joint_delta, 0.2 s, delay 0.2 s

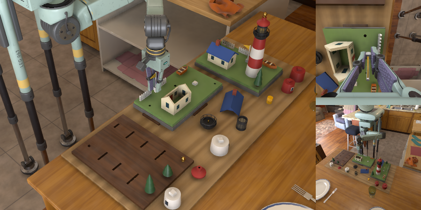R joints -80 100 79 125 75 93 44, 594 103 99, 0 0 -100, -100 0 0, 12. Torso joints 586. Base. Camera 1314 -698 996, -49 55 -68, 75 66 0

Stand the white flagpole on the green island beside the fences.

R423472526430545512652496 B500500500
